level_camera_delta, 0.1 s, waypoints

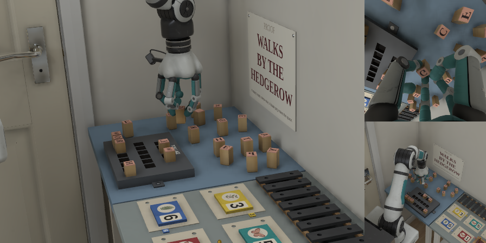R -28 482 1411, 0 100 0, 99 0 -10, 16, tips 0 -23 147, 26 -9 108, 7 10 147, -7 10 147, -26 -8 108. Camera 559, -2 34 94, 100 6 0

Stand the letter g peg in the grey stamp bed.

R461495454500488500486t500510495i500500500m497493496r503493496l500500500
